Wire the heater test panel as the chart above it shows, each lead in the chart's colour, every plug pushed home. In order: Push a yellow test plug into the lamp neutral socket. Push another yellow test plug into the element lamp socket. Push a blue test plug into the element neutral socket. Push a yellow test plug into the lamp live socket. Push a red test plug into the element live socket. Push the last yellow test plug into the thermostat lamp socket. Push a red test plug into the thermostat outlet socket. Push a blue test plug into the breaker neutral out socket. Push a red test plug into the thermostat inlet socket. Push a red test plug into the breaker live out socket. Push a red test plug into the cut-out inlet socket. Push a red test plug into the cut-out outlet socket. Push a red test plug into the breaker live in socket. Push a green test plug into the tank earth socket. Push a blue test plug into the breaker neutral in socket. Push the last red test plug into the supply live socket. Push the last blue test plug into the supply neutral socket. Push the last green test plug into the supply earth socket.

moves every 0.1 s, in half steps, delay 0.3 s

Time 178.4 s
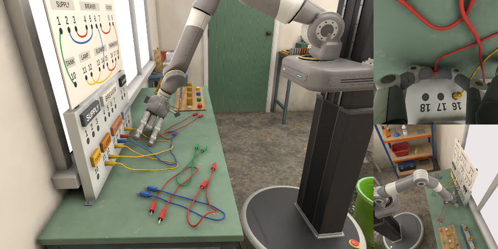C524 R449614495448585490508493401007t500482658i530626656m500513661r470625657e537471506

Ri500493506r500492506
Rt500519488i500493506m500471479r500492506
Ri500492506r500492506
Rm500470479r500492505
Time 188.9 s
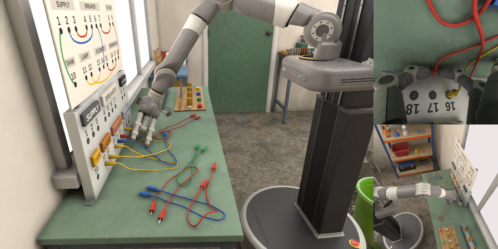C524 R440614491451585479526492404014t500480658i530624658m500518660r470625657e537482525

R498504500502500500500t500504500m500495500
Rt500502499m500495497r500499501
R500504500t500510494i500498502m500483489r500495504
Rt500517490i500494505m500473481r500493506
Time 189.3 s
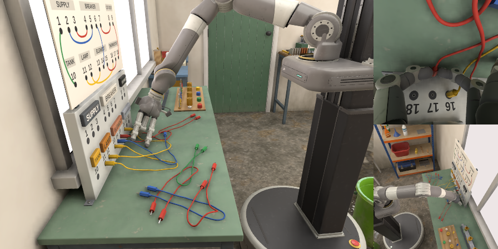C524 R440614491451585480526492404008t500482658i530624658m500514661r470625657e537482525

Rt500519488i500490508m500471479r500493506
Rr500492506
Ri500492506m500471479r500492506
Rt500519488i500492506m500470479r500492506
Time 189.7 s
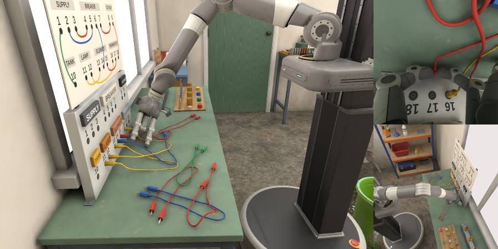C524 R440614490451585479527492404005t500483658i530622659m500512659r470619661e537482525

Rr500492505
R500502504
R502498504t500520487i500492506m500470478r500492505
R506488506m500469477r500492505
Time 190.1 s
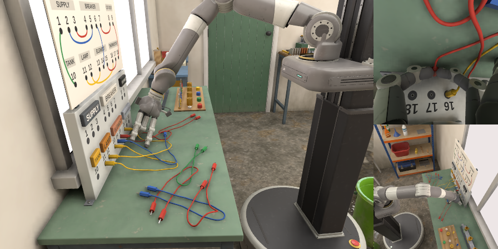C524 R441614490451585479527491404004t500483658i530620661m500511660r470614665e537482526

R514474507
R518460505502506502500i500492505r500492505
R520446503500514500500t500521486i500492505r500492505
R516450499500522498500i500492505r500492505
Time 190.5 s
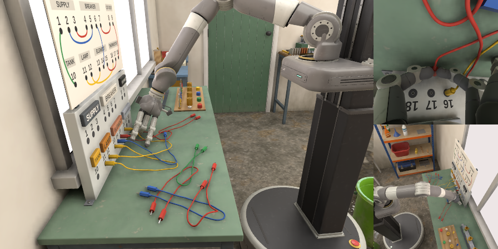C524 R442611490451585480526492404004t500483658i530614665m500511661r470608669e539478524

R510466496500528498500i500492505r500493504
R498486492500526498500i500492505r500496502
R488502493502522498500i500492504
R486510497502516498500i500493503
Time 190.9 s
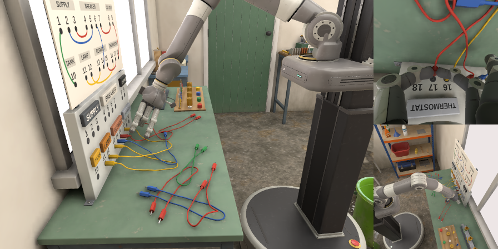C524 R446601491449585487512492401004t500484659i530605671m500511661r470599675e541465511

R488508497
R494502500t500519487i500496502m500470478r500498500
R496500500t500516490i500495502m500475483r500497501
Rt500513492i500492503m500480487r500494502
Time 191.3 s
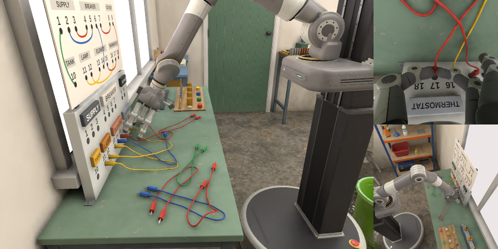C524 R443603490449585494500493400004t500484659i530596675m500511661r470597676e539465500

R500500498t500510494i500495502m500483490r500495502
Ri500500501r500498501
Ri500503499r500501500
R500500500498498494500
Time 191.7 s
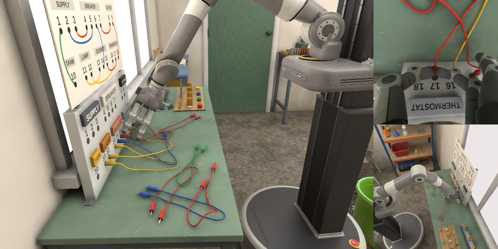C524 R443603490448585494500493400004t500484659i530590678m500511661r470592677e539466500

R498500502497492484500
R496496508497486478500t500511493i500502499r500501499e500530590
R496494508497484476500t500514492m500480487r500501499e499538578
R496494502495486478500t500516490i500502499m500477484e495540558
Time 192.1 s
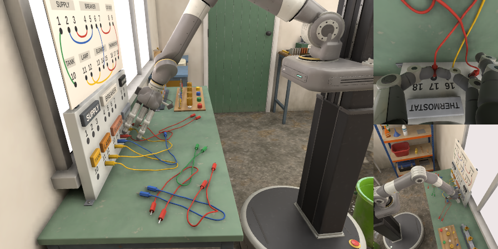C524 R443603489454588492502492400004t500483659i530592677m500511661r470593677e539468508

R494496502t500517489m500474482
R492500502t500519487m500472479r500501500
R492502498t500517489i500499501m500475483r500499501
R492500498500500500500t500513492i500495502m500479487r500495502
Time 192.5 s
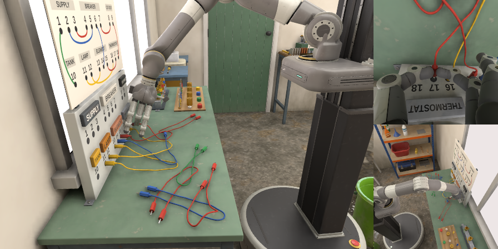C524 R442602491467594486510489401004t500484659i530594676m500511661r470594676e539474519

R494500500t500510493i500496502m500484490r500496502
R494500502i500499500r500499500
R494500500i500502499r500502499
R496500500
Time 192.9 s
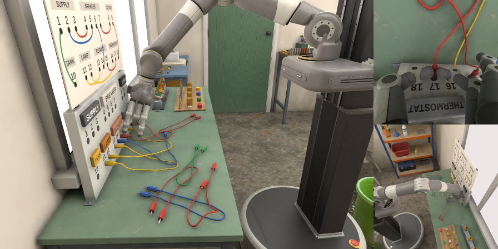C524 R440602490468594486510488401004t500484659i530591678m500511661r470591678e538476519

Rt500511493i500502499m500483489r500503499
Rt500513492i500502499m500480487
Rt500515490m500477484
Rt500517489m500474482
Rt500520487m500470478
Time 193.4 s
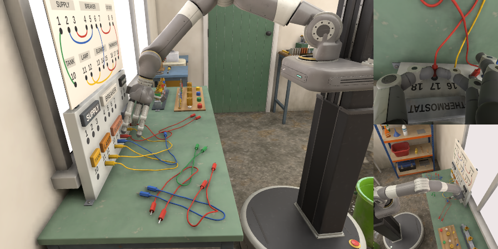C524 R440602490468594486510488401004t500484659i530594676m500511661r470594677e537476519

R496498500500498500500t500521486m500469477
R494498500500496500500
R492498502500494500500m500469476
R490496502
R490496500500496502500
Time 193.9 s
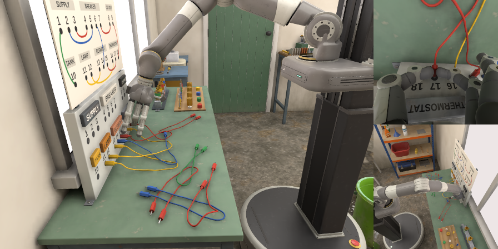C524 R439602491468594486511489401004t500484659i530594676m500511661r470594677e537477520

R488496499500496502500
R488496499
R488496499500498502500
hold
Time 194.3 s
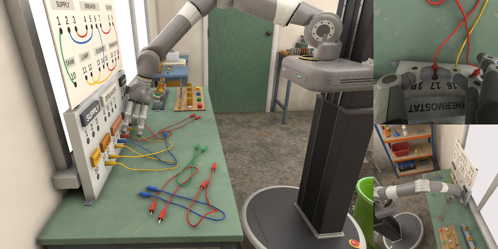C524 R439602491469594485515489402004t500484659i530594676m500511661r470594677e537479521

hold
R488496499500500502500
R486496497500502502500
hold
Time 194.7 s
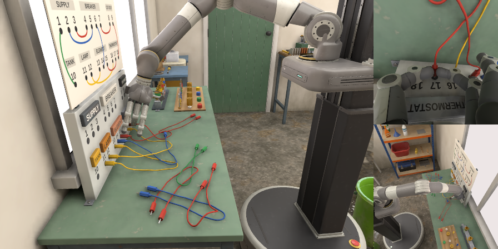C524 R439602491469594484515488402004t500484659i530594676m500511661r470594677e537479521

R486494497500502502500
R484494497
R482494497
R480494497
hold
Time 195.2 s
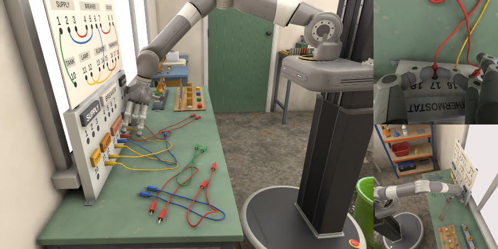C524 R438602491469594484515489402004t500484659i530594676m500511661r470593677e537479520

hold
hold
hold
hold
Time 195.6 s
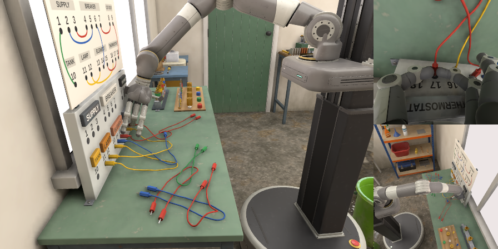C524 R437602491469594484516489402004t500484659i530594676m500511661r470591678e537480521

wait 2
R492494498
R496494498
R504494498
R512496499
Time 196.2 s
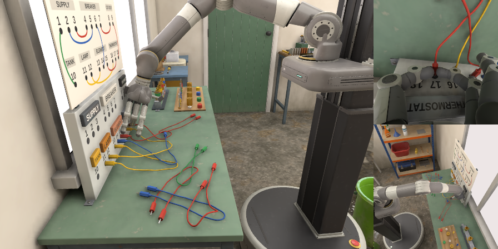C524 R437602491468594484516489402004t500484659i530594676m500511662r470591678e537479521

R518496499498502500500
R522496501
R520502503t500519486m500470477
R518504501500500498500t500516489i500497502m500475482r500497501
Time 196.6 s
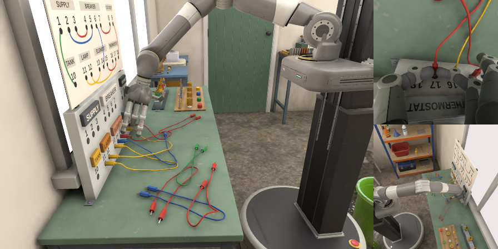C524 R439602491468594484515489402004t500484659i530594676m500511662r470593677e538477521

R516502501t500512491i500494503m500480486r500495502
R510500502t500510493i500496502m500483489r500496501
R506500500i500499500r500499500
Ri500503499r500502499
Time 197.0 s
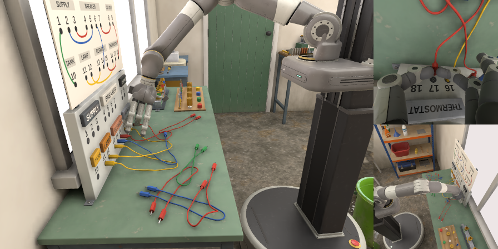C524 R443602491468594484516488402004t500484659i530593677m500511662r470593677e539475522

hold
Ri500503499r500503499
R500500502500498500500
R506504510502496500500
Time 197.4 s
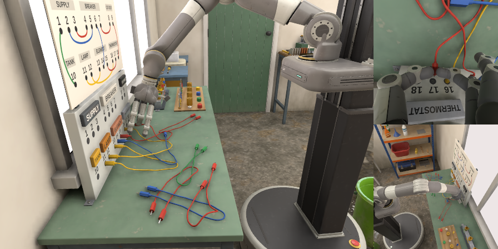C524 R444602491469594484515488402004t500484659i530592678m500511662r470591678e539474522

R513506523506494500500
R522510535508490498500
R526514541510486498500
R524522537508488498500t500511493i500501499m500482488r500501499
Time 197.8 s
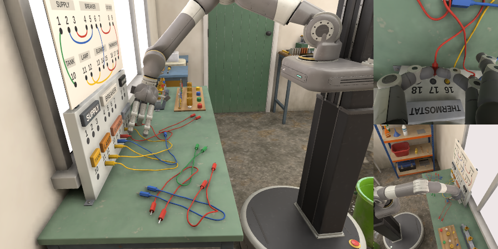C524 R445603492469594484517489402004t500484659i530594677m500511662r470593677e540474523

R517528525506492500500t500513491m500479485
R509534512t500513492i500500499m500480486
R504532504t500511493i500499500m500482489r500500501
R500524500
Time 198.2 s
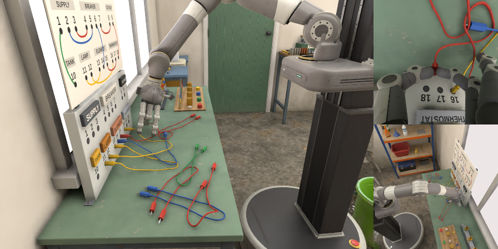C524 R450607500471595488526495404004t500484659i530594677m500511662r470593677e541474526

R500522500t500512492i500498501m500481488r500501500
R502520498504500500500t500508494i500502500m500488491r500508496
R502516496t500499498i500512494m500501496r500520488
Rt500493500i500517490m500509498r500521488
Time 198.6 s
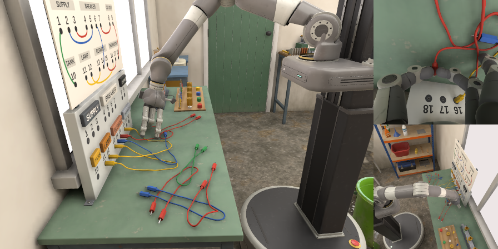C524 R451611502471595486527494404004t500484659i530597674m500511662r470594677e540478529

Rt500492500i500514491m500511499r500516490
Rt500493500i500511492m500510501r500514489
Ri500510492m500505501r500507494
Rt500499499i500511491r500505496
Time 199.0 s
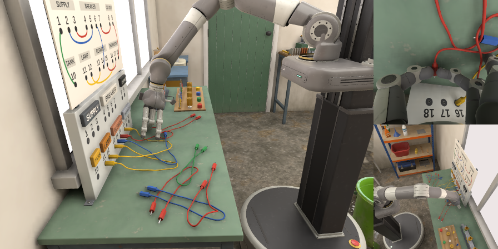C524 R451613501472595486527494404010t500481658i530612667m500515659r470614666e540479528

Rr500505496
R500494502i500503498r500504496
R500488500i500499501
R502480500500500502500r500503497
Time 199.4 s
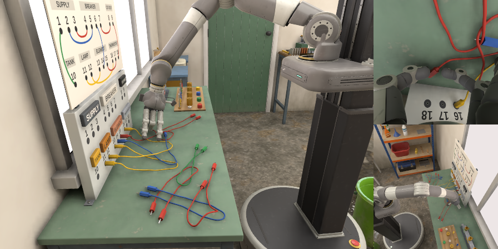C524 R451613501471595488527496404022t500476658i530625657m500522660r470621660e539478526

R504478498498502506500r500503497
R508484496493506516500
R512490495489510524500i500502498
R514494495489510522500r500503497
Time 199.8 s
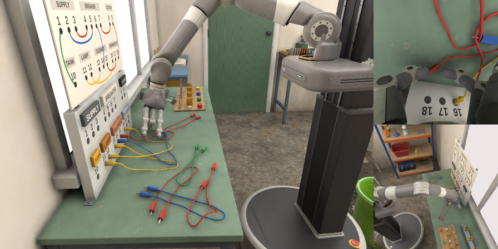C524 R451610501470595488527497404022t500476658i530624658m500522660r470621660e541475526

R510496492491508518500
R504498496
R502500498498500504500i500503497r500503497
hold
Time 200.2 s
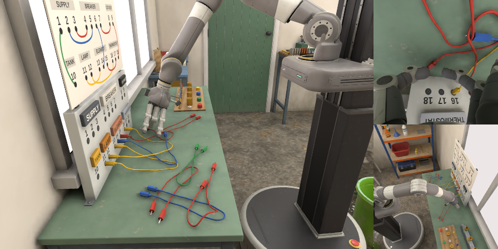C524 R453608500455588485521493402022t500476658i530623659m500522660r470620661e543468524

Rr500503497
R498500498r500506494
R492502492500504500500
R485502481500508500500
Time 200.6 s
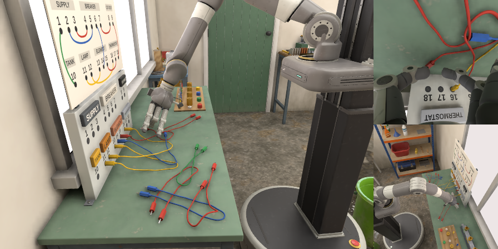C524 R454608499452586483520492402022t500476658i530623659m500522660r470618663e544468524

R481504475502510500500
R483506479502508500500
R491508488r500506495
R498512498500502500500r500503497
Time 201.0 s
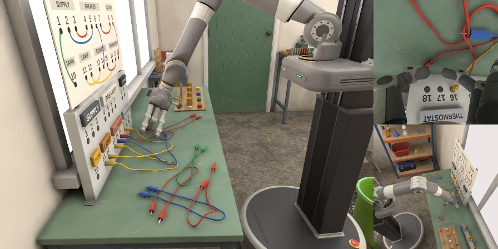C524 R451608497451586485516492402022t500476658i530622659m500522660r470619662e541468517

R500512500r500503497
R500510500r500503497
hold
hold
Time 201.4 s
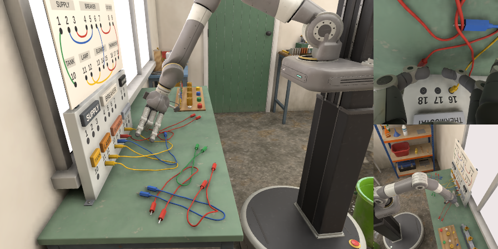C524 R449610495451586487513493401022t500476658i530622659m500522660r470622660e539470513

R498502498t500499501
R498502494
R498502492
R498502492
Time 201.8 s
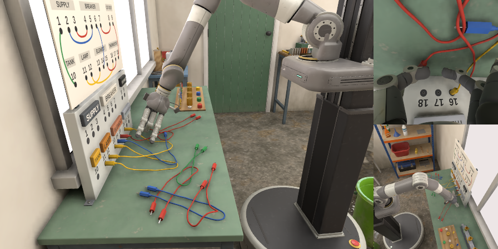C524 R449611495451586487513493401021t500477657i530622659m500522660r470624657e539470513

R496502494t500499501
R496500494
hold
hold
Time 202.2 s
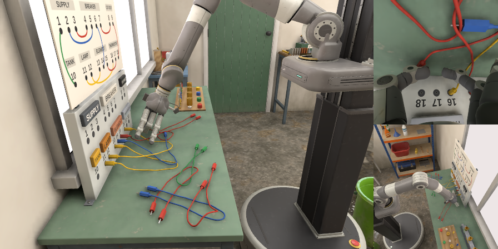C524 R449611493451586487513493401022t500477657i530622659m500522660r470624657e538471512

R500496500
R500490500
R502484502
R504480504500504500500
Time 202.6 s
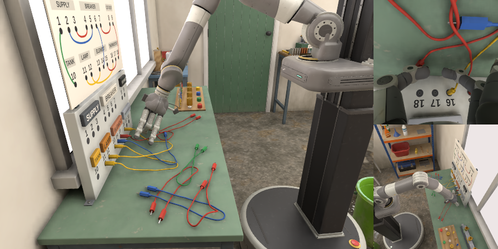C524 R448611492451586487513493401022t500476658i530622659m500522660r470624657e538470511

R506482510500510500500
R509484516500516502500
R513488521500520504500
R513488523500522504500
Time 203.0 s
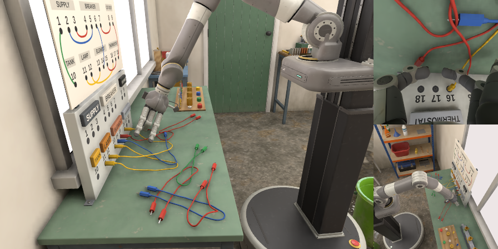C524 R449608493451586488511493401022t500476658i530622659m500522660r470624657e540467510

R511490519500520502500
R507492514500514502500
R504496508
R502498504502502500500
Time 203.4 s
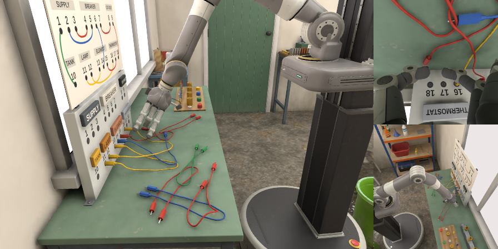C524 R451605497448585495498492400022t500476658i530622659m500522660r470624657e541463503

hold
hold
R496508494500488498500
R493514488500476498500
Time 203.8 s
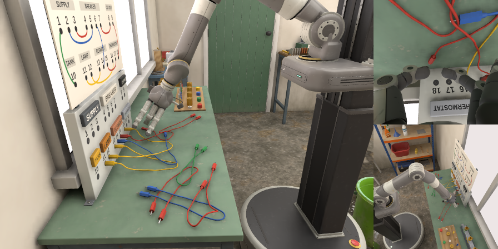C524 R452604500447585498492493401022t500476658i530622659m500522660r470624657e542461498

R489518485500468496500
R487518481500466496500
R487516487498472498500
R490514492498482498500
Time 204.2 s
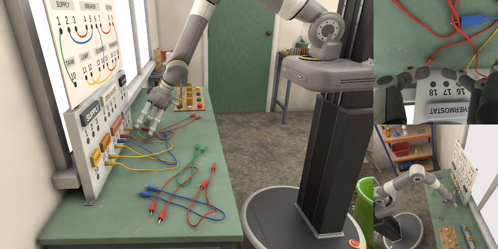C524 R451606497448585493503493400022t500476658i530622659m500522660r470625657e541465509

R496512498498490500500
R500512498
R502512500500500500500
R500508500
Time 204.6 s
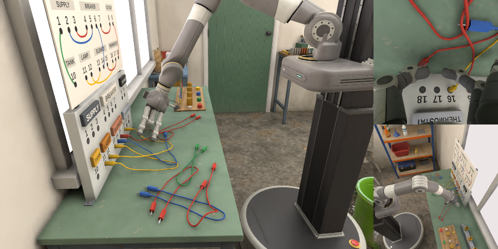C524 R449610495453586484521493403022t500476658i530622659m500522660r470625657e540472521

hold
R502506500
R500506496
R498506492
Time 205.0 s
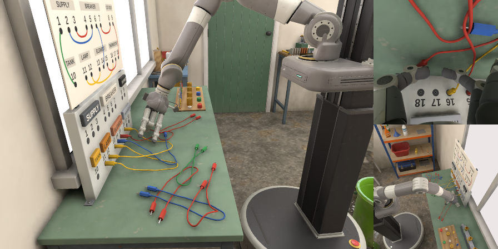C524 R449611494452586483522493403022t500477657i530622659m500522660r470625657e540473521

R496504490
R497504488
R497504488
R496502490
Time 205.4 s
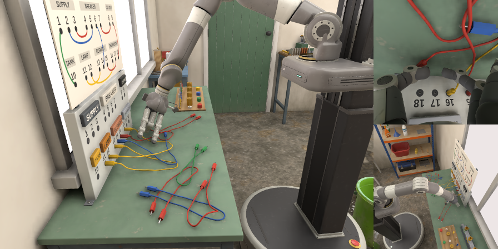C524 R448611493452586483522493403022t500477657i530622659m500522660r470625657e539473520

hold
R498500498
R500496498
R500490500
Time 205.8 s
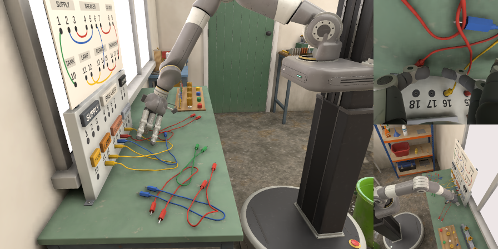C524 R447612491453586483522493403022t500476658i530622659m500522660r470625657e539473518

R500484502500502500500
R502480504500504500500
R506482510500512502500
R509484518498518502500
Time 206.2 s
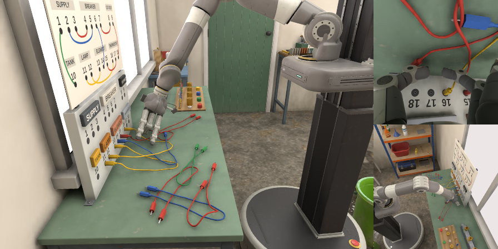C524 R447610491452586483522493403022t500476658i530622659m500522660r470625657e539472518

R513484523500522504500
R513484527500526504500
R509488520500522502500
R507492516502516502500
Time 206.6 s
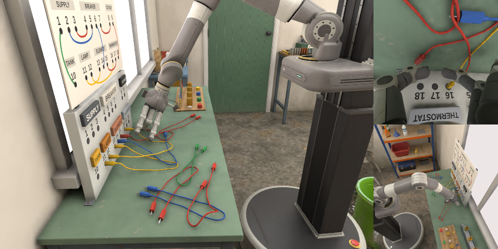C524 R449606494450586488512492401022t500476658i530622659m500522660r470625657e541466510

R504496510
hold
hold
R498516504
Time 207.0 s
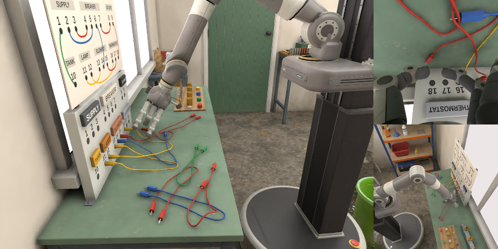C524 R451604499447584495497493400022t500476658i530622659m500522660r470625657e541462502

R496532508
R496540508
R496540508
R494530504
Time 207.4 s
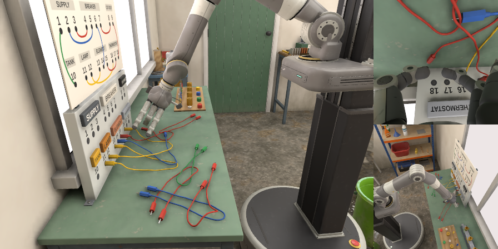C524 R451606499447585496497493400022t500476658i530622659m500522660r470625657e540465502

R494518500
R496508500i500502498
Ri500502498
hold
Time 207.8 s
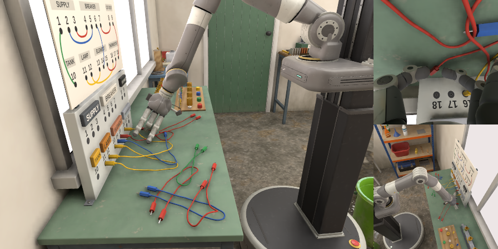C524 R449614500447585495497493400022t500476658i530623658m500522660r470625657e537470503

Rt500504500m500496500
Ri500501499m500495500
Rt500504500m500495500
Rt500503500m500495500
